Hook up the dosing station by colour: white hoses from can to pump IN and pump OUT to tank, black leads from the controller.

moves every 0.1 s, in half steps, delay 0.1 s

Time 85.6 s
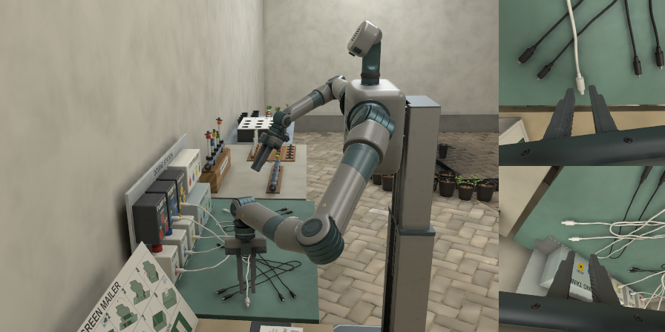C518 R502676769449581471549500413025e606592827 L493714574501597476600500505025e542641522

L500540500
L502526500
L502514498
hold
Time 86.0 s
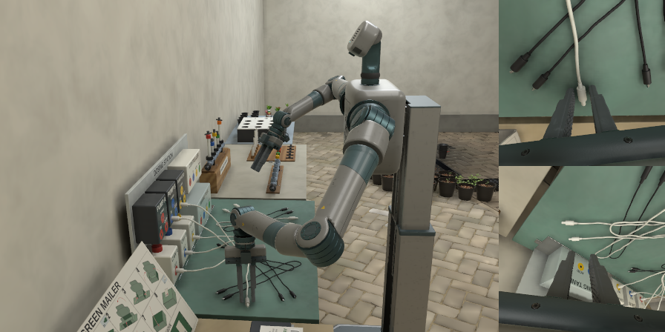C518 R502676769450581471549500413025e606592827 L493721574501597476600500505025e543643524

hold
hold
L502500500500500500475
hold
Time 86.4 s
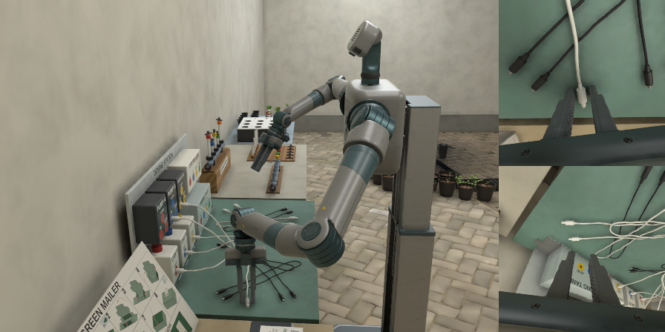C518 R502676769449581471549500413025e606592827 L493722574501597476600500505025e543644524

hold
hold
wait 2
L500470500500502500500
L492438503500508500500
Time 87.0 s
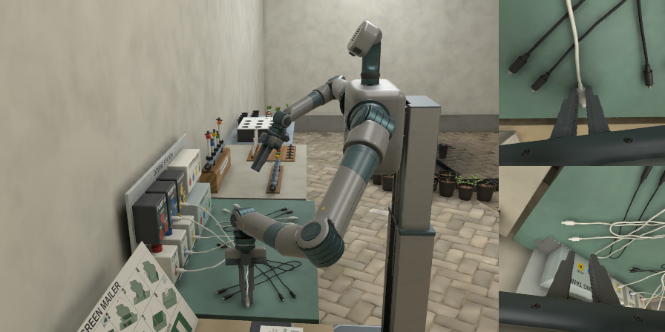C518 R502676769449581471549500413025e606592827 L493722574501597476600500505013e543644524

L469410509500528500500
L448400518500550500500
L427404528500568500500
L415412533500580500500e443454514
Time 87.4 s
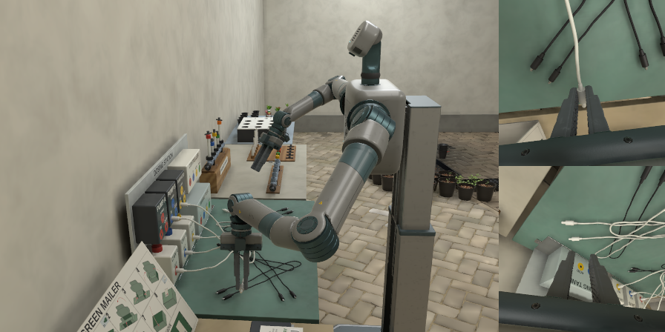C518 R502676769449581471549500413025e606592827 L487708576497597476599500486013e539639523

L409420536500586500500e443454516
L407424536500588500500e445452516
L408426538500588500500
L410426538500588500500
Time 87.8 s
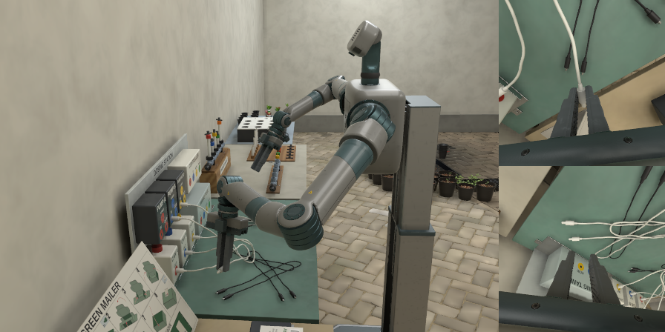C518 R502676769450581471549500413025e606592827 L472694583486597480581500441013e530632525

L410426538502588502500
L412426540502588502500
L412426540502588502500
L412426540500588500500
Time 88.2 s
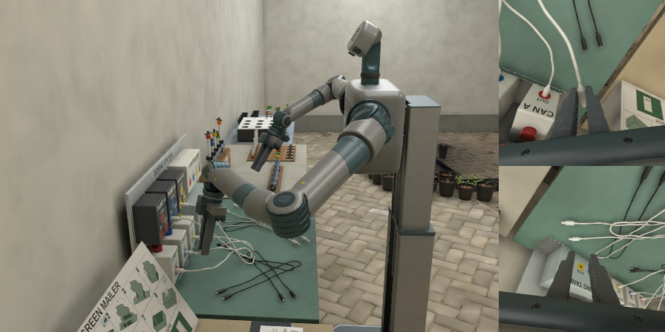C518 R502676769449581471549500413025e606592827 L456682589479597490542500409013e523625528

L410434538500582500500
L411446536500572500500
L420472527500552502500
L433494517500530502500e466488536
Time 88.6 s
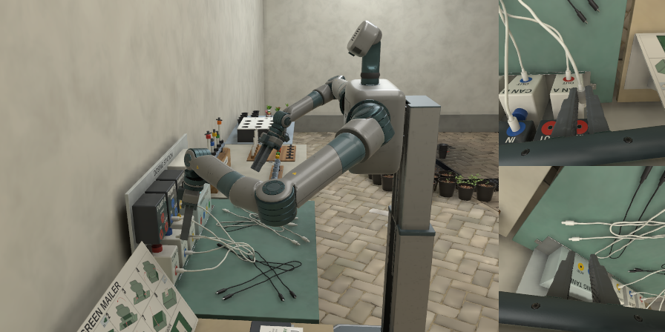C518 R502676769449581471549500413025e606592827 L441672596477597501498500400013e515618533

L458506506
hold
hold
hold
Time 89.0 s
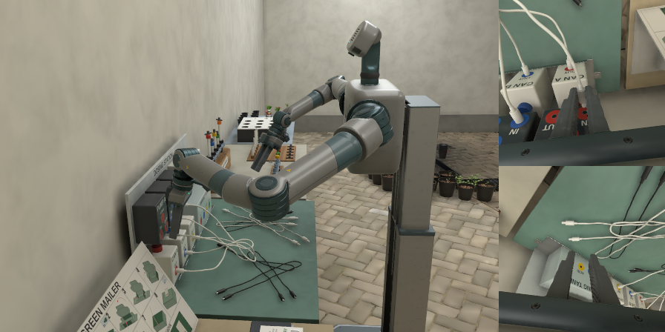C518 R502676770450581471549500413025e606592827 L434673598477597503489500401013e511617537

hold
hold
L492500501
L484498502
L480498504
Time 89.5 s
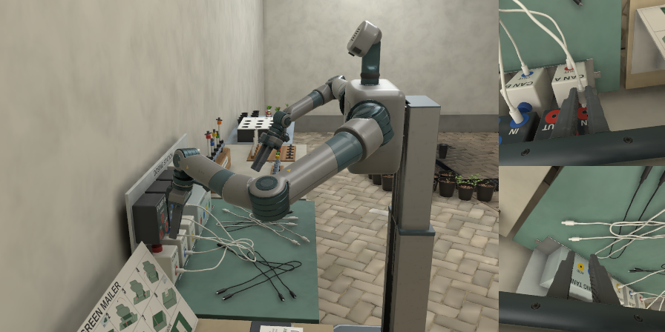C518 R502676769449581471549500413025e606592827 L434673598477597503489500401013e511617537

L482498502
L484498502
L484498500
L474496501500502504500
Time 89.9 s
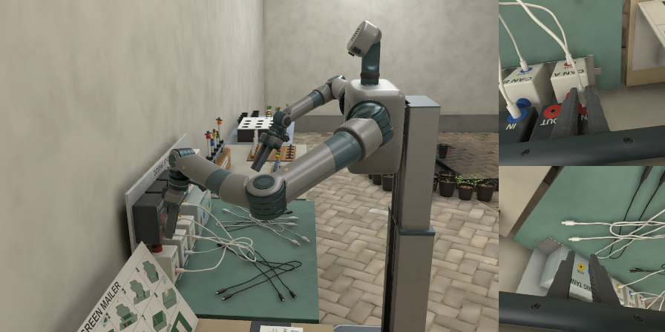C518 R502676770449581471549500413025e606592827 L430673598477597503489500401013e509617540

L462502502501502508500
L454500503
L454500503
L454500503
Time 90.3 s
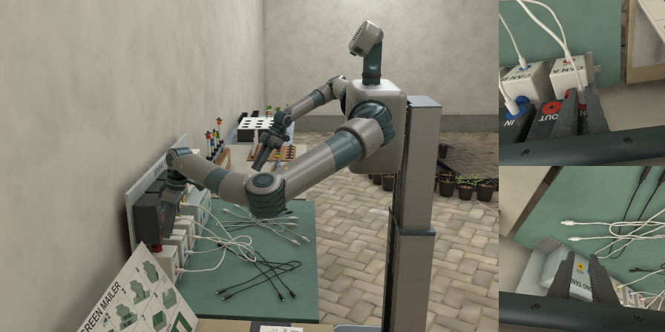C518 R502676769449581471550500413025e606592827 L428673598477597503488500401013e508617542

L464500502
L480500500501500508500
L496500498500500504500
L502500498
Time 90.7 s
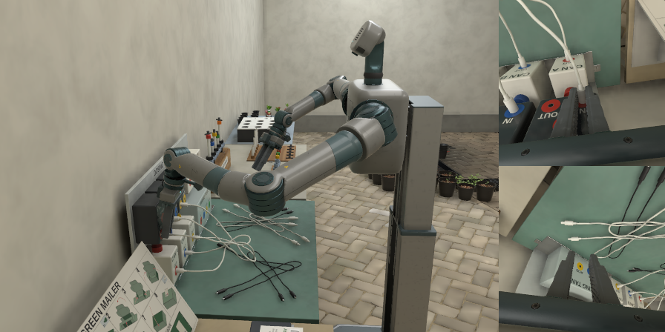C518 R503676769449581471550500413025e606592827 L427673598478597503488500401013e507617543

L504500500
L504500500
hold
hold
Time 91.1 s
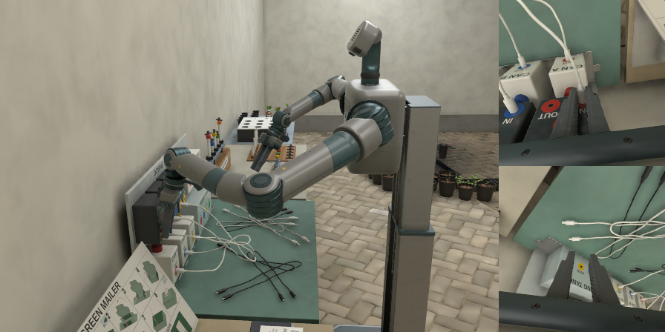C518 R501676770450581471549500413025e606592827 L427673598477597502488500401013e507617542

hold
hold
L502500500500500500512
hold
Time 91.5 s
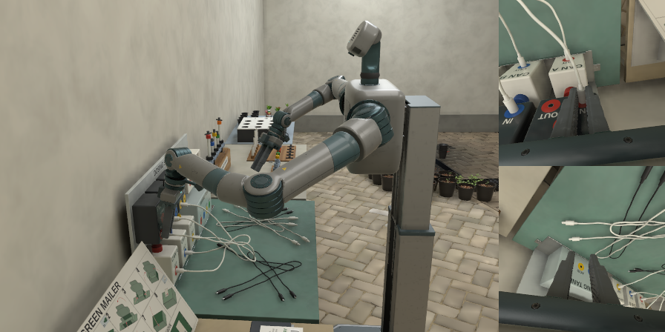C518 R502676770449581471549500413025e606592827 L427673598476597502488500401013e508617541

L504500500
hold
R500500498500504498500 L506494497
R492512499502518496500 L521476492502504504500
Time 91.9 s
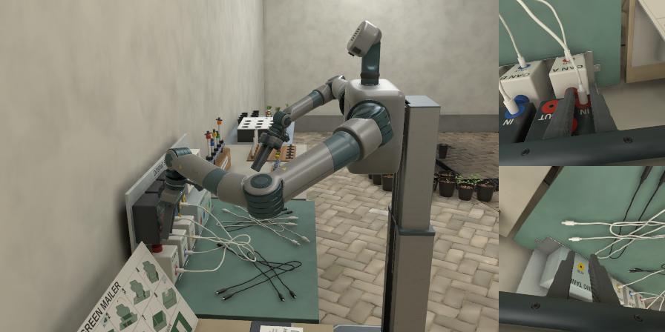C518 R502676770449581471549500413025e607592827 L428673599477597502488500401025e508617542

R480526500503536492500 L541454486503512508500
R468542501506554485500 L563448473504526516500
R460550504506568483500e392540487 L579452463506538521500
R456554503506576481500 L588466456509546527500e608480384
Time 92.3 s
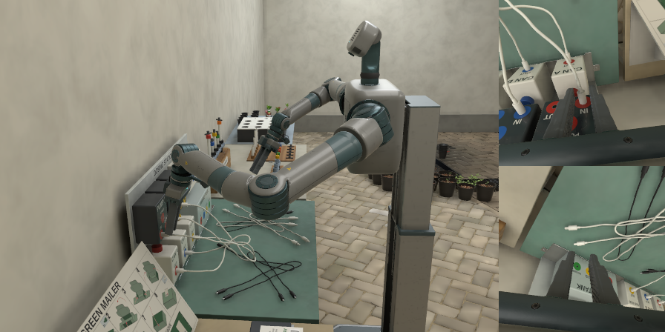C518 R499680770450584481535499406025e600594826 L433667597473596505482500402025e512615535

R454556503504580481500 L592478454511550529500e624476382
R458556502500582480500 L597490451513548527500e637470387
R460558500498582480500 L603502451513544523500e646464394
R462558500496580480500 L609516448512538521500
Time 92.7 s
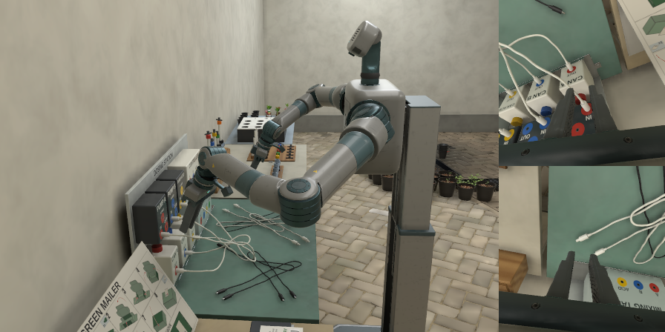C518 R491690770457590503491499400025e580602823 L447663589461590519457500410025e532612515

R462560498494580481500 L615530445512534517500
R463558496492580483500 L617544443509526513500
R463558494490578483500 L614550441509520509500
R471560495491566487500 L603550449507514505500
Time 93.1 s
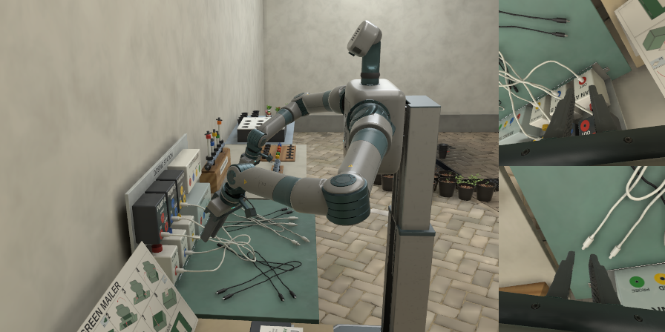C518 R484700770472595517447500415025e562610815 L466668580456584533440500420025e557603500

R477558496491550491500 L584544457504510504500
R488542497495530494500 L556528474
L529514487
R498506500 L512504497500502500500
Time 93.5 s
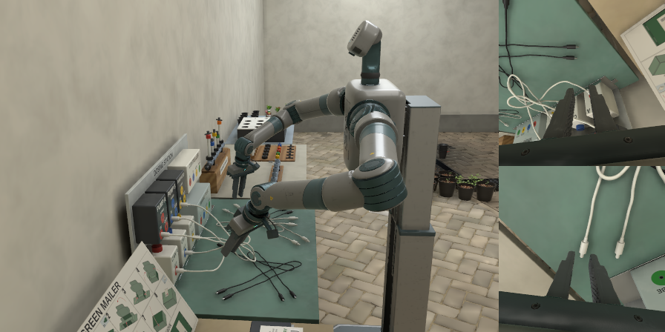C518 R480710769485597519422501437025e553618808 L480675573456582538434500425025e571593495

hold
hold
hold
hold
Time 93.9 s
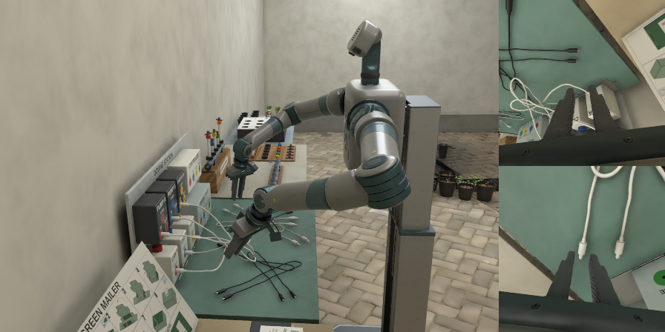C518 R480711769486597519421501438025e552618807 L481676572457582538434500425025e572592495

hold
R502498504
hold
L502498502
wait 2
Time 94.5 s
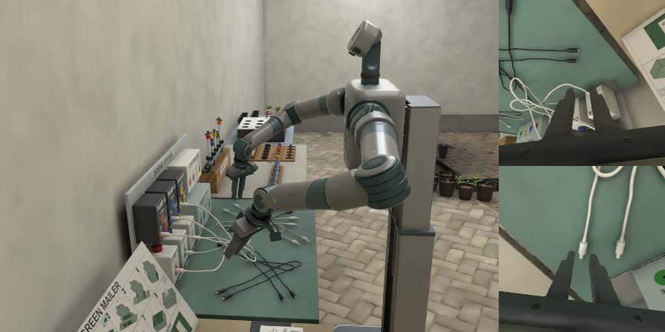C518 R480711770486597519421501438025e552618807 L481676572457582538434500425025e572592495

R502520500498502502500
R502542500
R502554500
R502550500
R502540500
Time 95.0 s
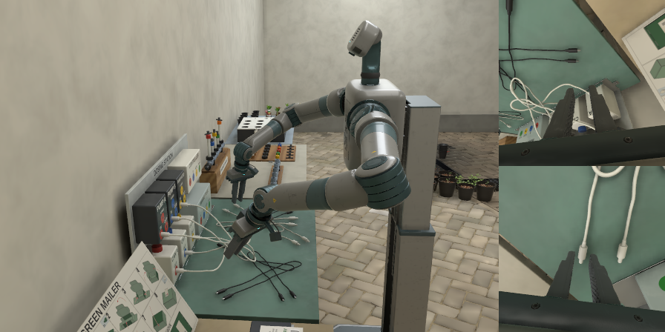C518 R480716770485597519421500439025e552621806 L481676572457582538434500425025e572592495

R502526502e493510493
R502514502e493502495
hold
hold
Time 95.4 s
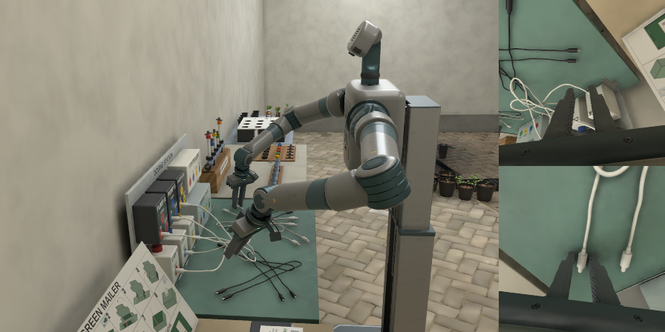C518 R480722770485597519421500439025e552623805 L481676572457582538434500425025e572592495

L502498502
R502500500500500500475
hold
hold
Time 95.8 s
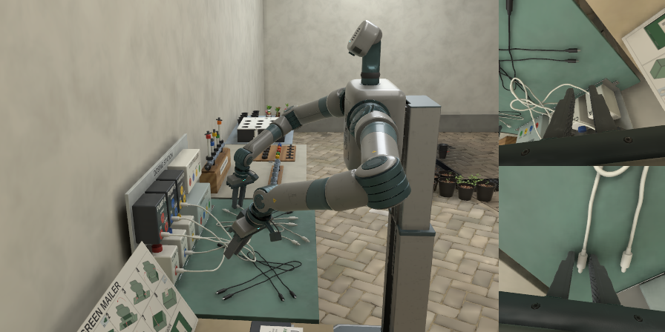C518 R480722770485597519421500439017e552623805 L481676572457582538434500425025e572592495

hold
hold
hold
R500474496
R497448488500494500500
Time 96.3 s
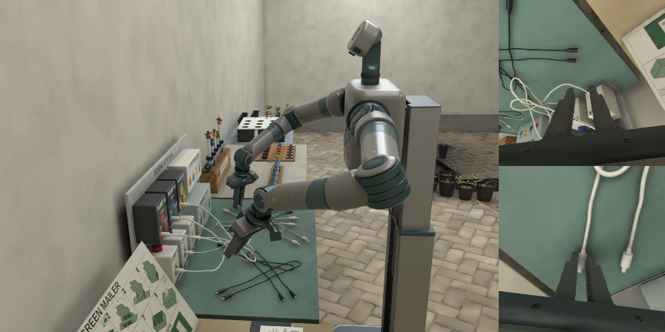C518 R480722770485597519421500439013e552623805 L481676572457582538434500425025e572592495

R484430462500476500500
R470432431500456500500
R460450404500440500500
R454466388500432500500e440490462
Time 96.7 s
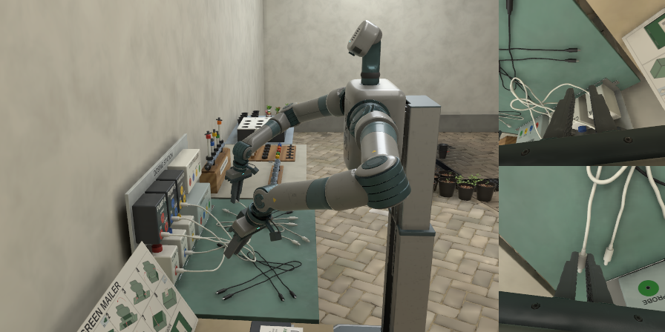C518 R476711762482597517431500427013e550620805 L481676572457582538434500425025e572592495

R451478383500428498500e435492455
R451484383500428498500e432494449
R448490393498434500500e436496447
R446498409498442500500e442502446
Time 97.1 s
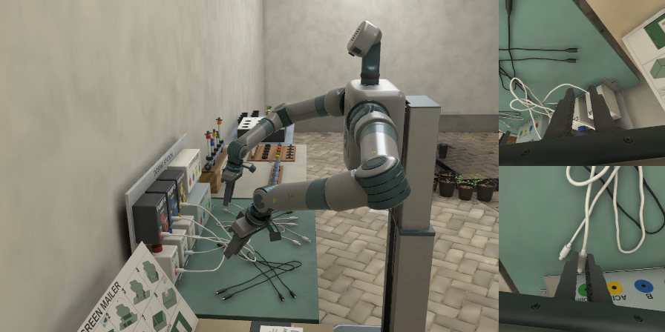C518 R468708743478597508466500406013e540618798 L481676572457582538434500425025e572592495

R443506440498460500500e452506451
R448516469500478500500e463510458 L502498502
R465514492
hold
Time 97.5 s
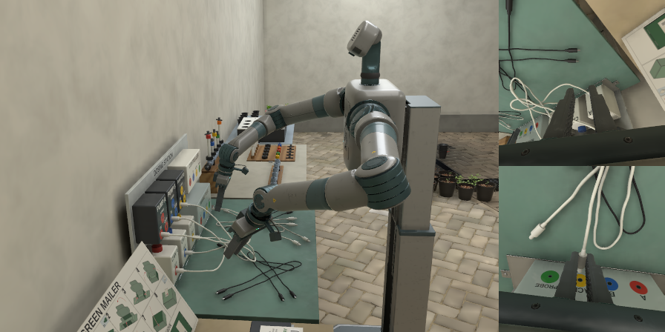C518 R459710733477597503488500401013e531619790 L481676572457582538434500425025e572592495

hold
hold
R502498502
hold
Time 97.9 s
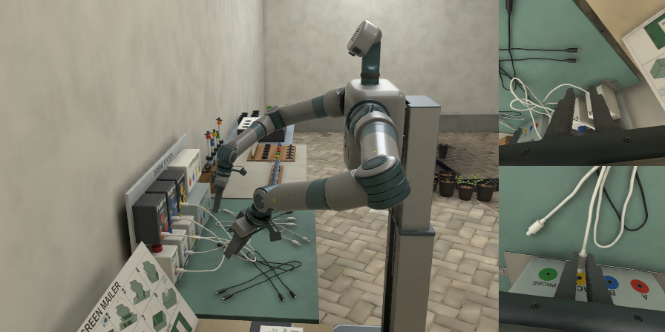C518 R457710733477597503488500401013e530619789 L481676572457582538434500425025e572592495

R496498500
R488498501
R484498502
R484498502
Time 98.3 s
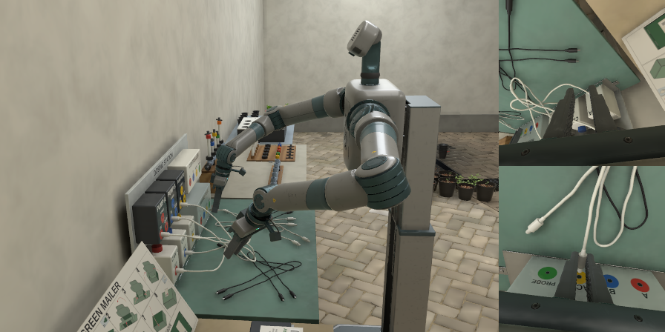C518 R456710733477597503488500401013e530619788 L481676572457582538434500425025e572592495

R488498501
R488498503
R488498503
R486498503
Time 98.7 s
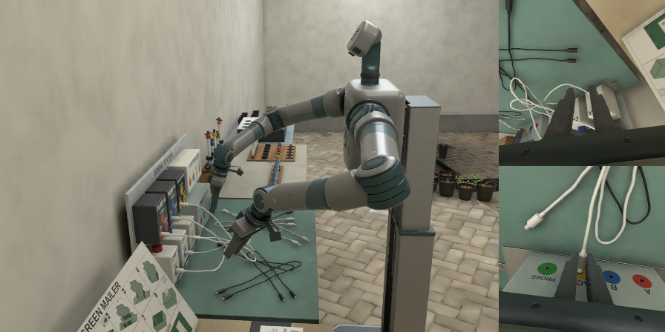C518 R454710733477597503488500401013e529619787 L481676572457582538434500425025e572592495

R480498504500500502500
R468500505501500506500
R456500507501500508500
R454500507501500510500
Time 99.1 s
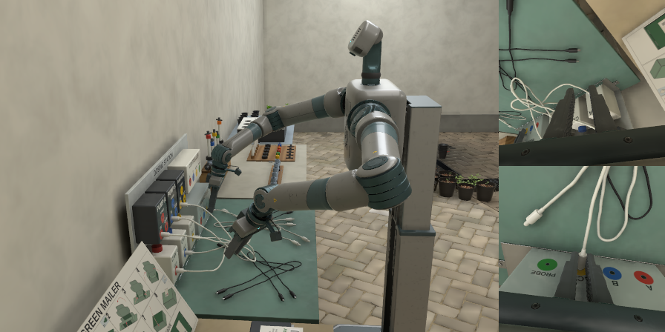C518 R452710733477597503488501401013e528619786 L482676572457581538434500425025e572592495

R451500507
hold
R470500505499500508500
R486500504498500504500
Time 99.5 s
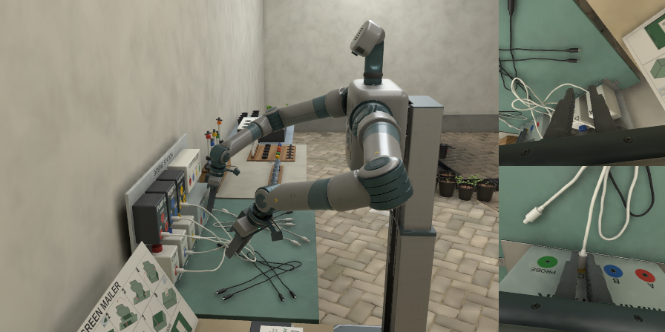C518 R450710734477597504488501401013e526620784 L482676572456581539434500425025e572593495

R498500502498500502500
R502500502
R502500500e503494506
R502500500
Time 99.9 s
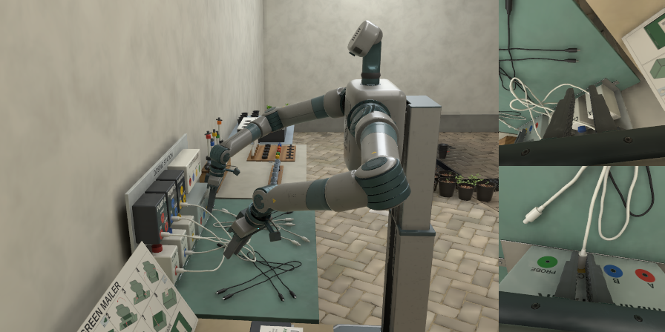C518 R450710734477597503488501401013e527620785 L481676572457582538434500425025e572593495

hold
hold
hold
R502498502500500500500
hold
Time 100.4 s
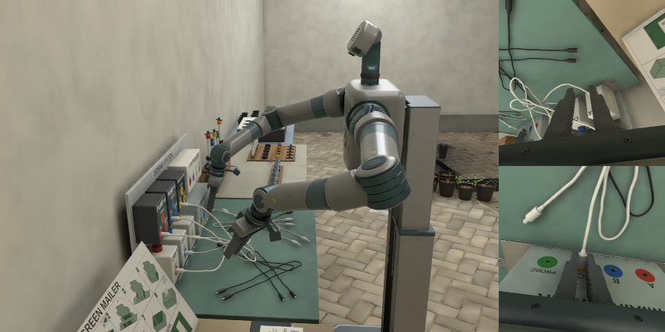C518 R450710734477597503488500401013e527619786 L481676572457582538434500425025e572592495

hold
hold
R504498502500500500512
hold
hold
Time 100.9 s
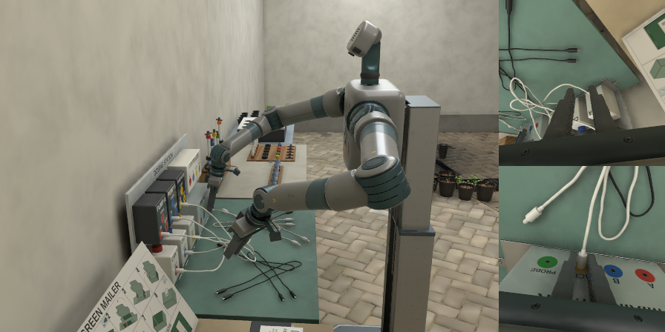C518 R451710733477597503488500401025e527619786 L481676572457582538434500425025e572592495

hold
R502498502
R510480503500504502500
R525456505498508502500
R539438524501526506500
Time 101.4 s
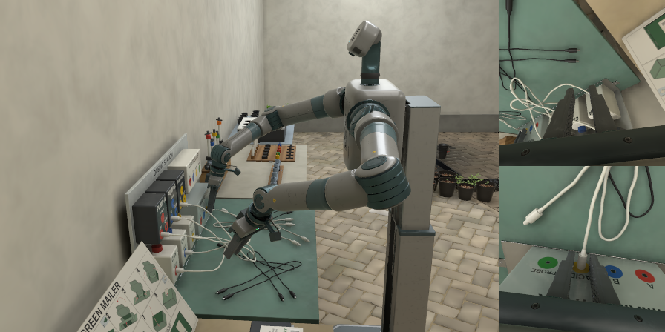C518 R451710734477597503488501401025e527619786 L481676572457582538434500425025e572592495

R547432545501548508500
R549450565503566512500
R546474575505576512500e532496533
R545510578507578511500
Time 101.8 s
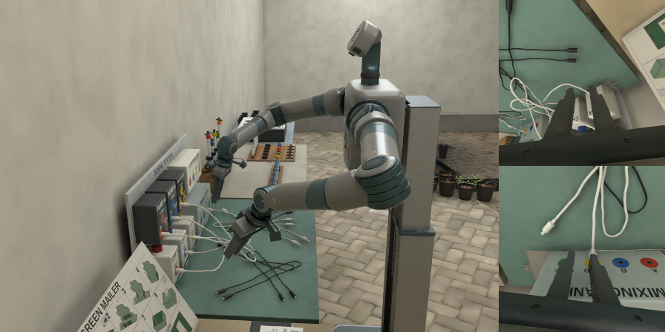C518 R458699740474596510466500406025e533615793 L481676572457581538434500425025e572592495

R545540578509578511500
R539560566509566509500
R532564551507552507500
R522548532504532504500
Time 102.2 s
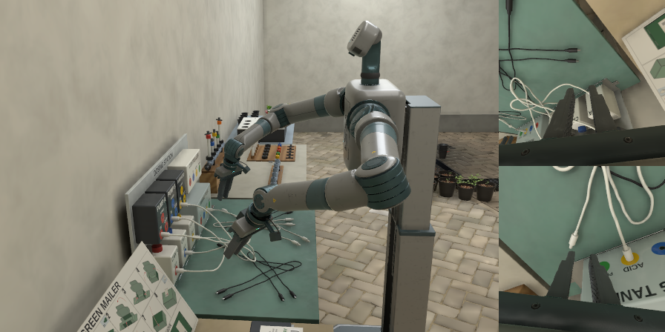C518 R465704752476594525429500430025e537619796 L481676572457582538434500425025e572592495

R512528517502516502500
hold
hold
R502498500
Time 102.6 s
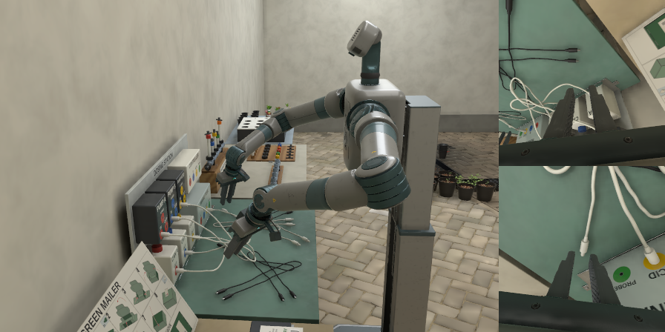C518 R467710756478593530420500440025e538623795 L481676572457582538434500425025e572592495

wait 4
R500498500
hold
hold
hold
R500520500
R500540500500500502500e497518488
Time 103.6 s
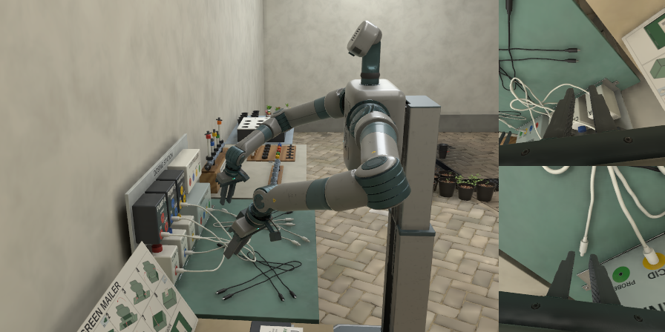C518 R467710756478593530420500440025e538623795 L481676572457582538434500425025e572592495

R500554502e496524484
R500550502e496522484
R500540502
R502528500
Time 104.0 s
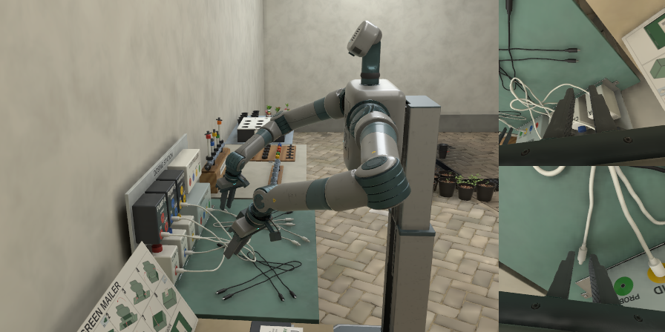C518 R466718756478593530420500440025e538626793 L481676572457582538434500425025e572592495

hold
R502506502
hold
R502500502500500500475
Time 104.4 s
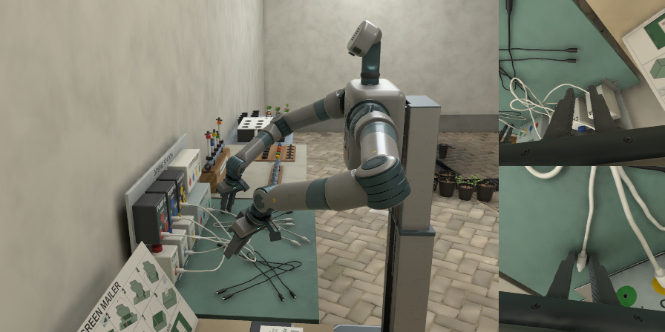C518 R466721756477593530420500440025e538628792 L481676572457582538434500425025e572592495

hold
hold
hold
hold
hold
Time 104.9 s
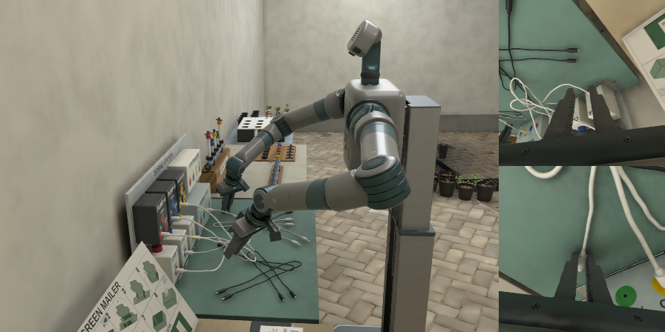C518 R466721756477593530420500440013e538628792 L481676572457582538434500425025e572592495

R502468498
R499436488500496500500
R490408463500490500500
R485400433500482500500e467458489
R480406408500474500500e453460473
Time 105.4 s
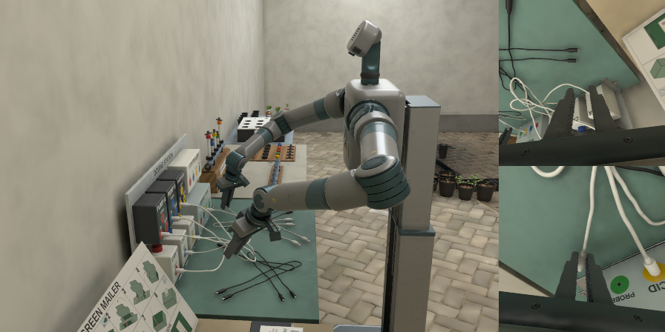C518 R466713754477593530421500438013e537625793 L481676572457582538434500425025e572592495

R476414392500470500500e446464462
R475420384500466498500e443470452
R475422382500466500500e442470446
R475424382500466500500e441468442
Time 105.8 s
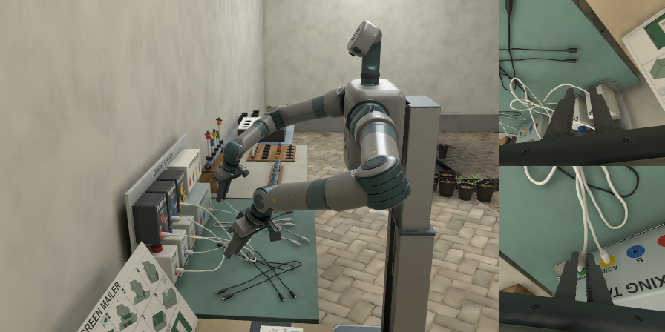C518 R462699737472593526432500427013e529619788 L481676572457582538434500425025e572592495

R475424382498466500500
R475424382498466500500
R475424380498466500500
R477424380500466500500
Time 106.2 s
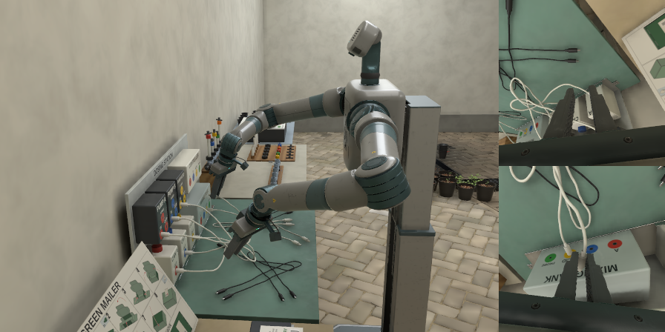C518 R457686717468593520448500415013e519614778 L481676572457582538434500425025e572592495

R477424380500466500500e447460423
R477424382500466500500e449454421
R475424382498466500500e453454419
R475428382498466500500e457456416
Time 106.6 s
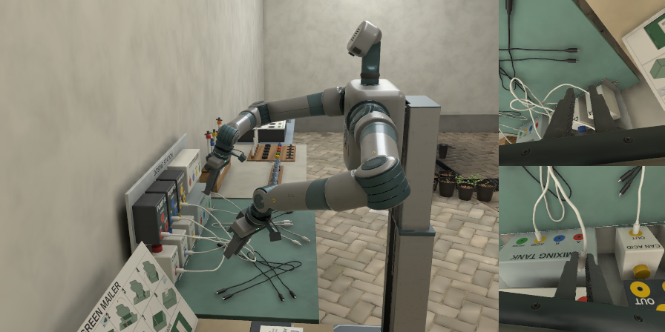C518 R453674696465593513466500406013e511607766 L481676572457582538434500425025e572592495

R474438388498468500500
R471474413500474500500
R470514443500482500500
R471542473
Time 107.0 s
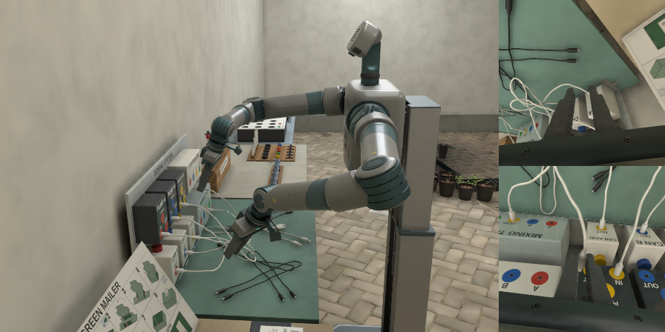C518 R448664677463593506484500401013e504601753 L481676572457582538434500425025e572592495

R475552493
R484538502498498502500
R494520503
hold
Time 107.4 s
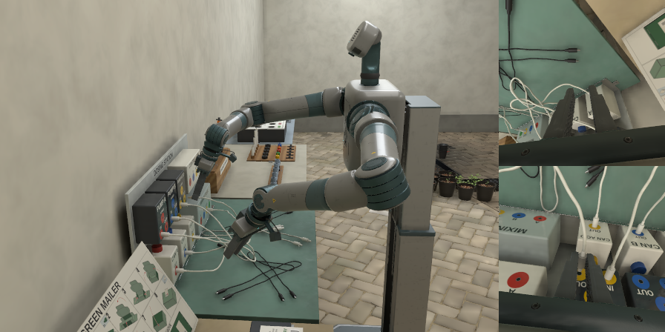C518 R443672674463593505488500401013e504605748 L481676572457582538434500425025e572592495

hold
hold
hold
R494498505
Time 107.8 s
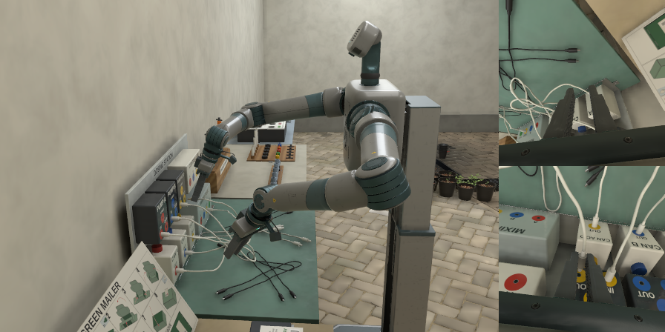C518 R443672674463593504488500401013e504606749 L481676572457582538434500425025e572592495

R485498506
R482496504
R484496504
R486496503
